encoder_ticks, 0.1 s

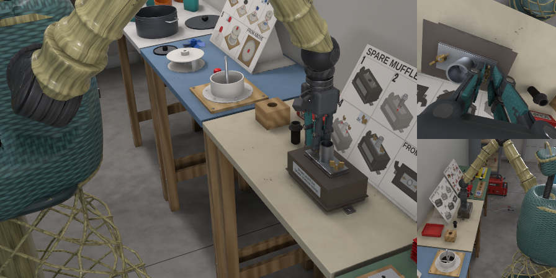R joints 145 23 4 114 -39 -36 20, 672 -332 118, 1 0 -100, -4 100 0, 17. Torso joints 661. Base. Camera 44 -1318 812, 28 82 -50, 93 -37 -7
3695,2315,2098,3340,1609,1636,2276,17,661,0,0,2048

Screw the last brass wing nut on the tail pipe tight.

3700,2387,2161,3340,1505,1565,2029,17,662,0,0,2048
